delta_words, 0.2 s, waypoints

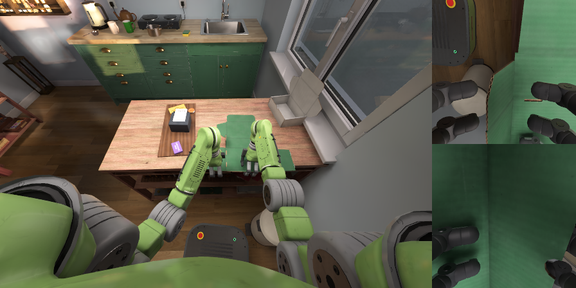R 163 722 323, -17 89 -41, 5 -41 -91, 46, tips 18 -30 130, 18 32 130, -18 33 130, -18 -32 130. L 8 676 321, 14 99 -1, 3 0 100, 48, tips 18 32 131, 18 -32 131, -18 -32 130, -18 32 131. Base. Camera 1522, 0 82 57, 100 0 0

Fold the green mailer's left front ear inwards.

R down 14 near 5 open 2t500498502i500500500m500500500r500501500 L left 1 down 22 away 4t500501500i500501499m500500500r500500500 B500500500
